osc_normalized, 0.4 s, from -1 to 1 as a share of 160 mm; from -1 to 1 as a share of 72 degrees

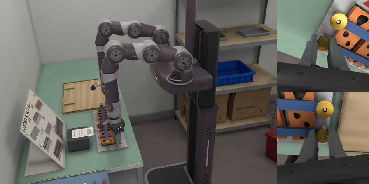R 403 -200 52, -1 0 -100, 23 -97 0, 23. L 405 194 52, -1 0 -100, 31 -95 0, 24. Base. Camera 499 1472 1031, -15 -86 -48, -98 20 -5

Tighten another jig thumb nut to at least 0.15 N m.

[-0.001, -0.003, -0.002, 0.002, -0.004, 0.532, 0.28, 0.002, 0.001, -0.003, 0.005, -0.004, 0.630, 0.18, 0.000, 0.000, 0.000]
